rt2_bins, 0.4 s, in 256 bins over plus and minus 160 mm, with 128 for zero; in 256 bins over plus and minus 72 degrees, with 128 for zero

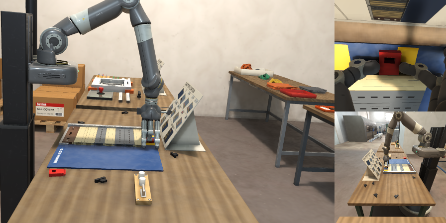R 508 -118 11, 0 -5 -100, -9 -99 5, 33, tips 0 -31 157, 30 107 171, 0 26 160, -30 106 171. Base. Camera 202 -1706 541, 23 95 -23, 97 -22 9

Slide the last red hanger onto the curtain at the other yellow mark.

0 124 106 138 128 128 128 184 128 127 128 128 138 121 128 131 128 128 137 122 128 128 128
